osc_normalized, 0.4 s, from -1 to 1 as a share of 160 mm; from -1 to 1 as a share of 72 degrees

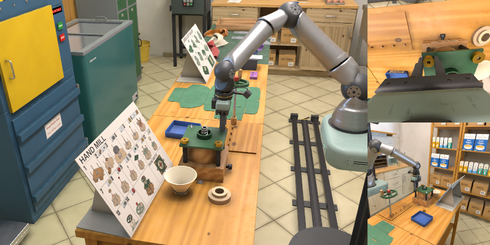R 533 176 162, 0 0 -100, -1 100 0, 27. Base. Camera 382 1473 851, 20 -87 -46, -98 -22 -2

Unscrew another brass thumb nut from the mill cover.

[0.000, 0.000, 0.000, 0.000, 0.000, -0.014, 0.24, 0.000, 0.000, 0.000]
